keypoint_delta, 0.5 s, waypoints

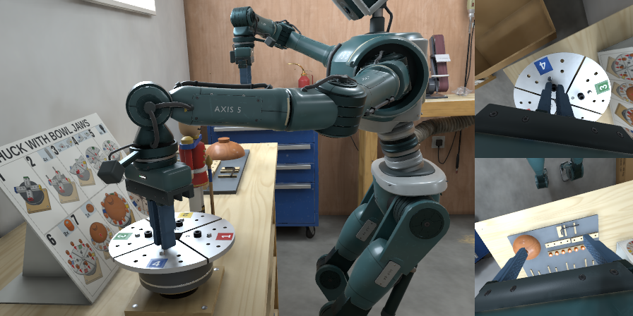R 22 120 1298, 0 100 0, -13 0 -99, 110. L -129 278 574, 0 100 0, -72 0 70, 10. Base. Camera 403, -1 26 97, 100 6 0

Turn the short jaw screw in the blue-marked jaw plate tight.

R500500500 L500500500495500515505500485 B500500500
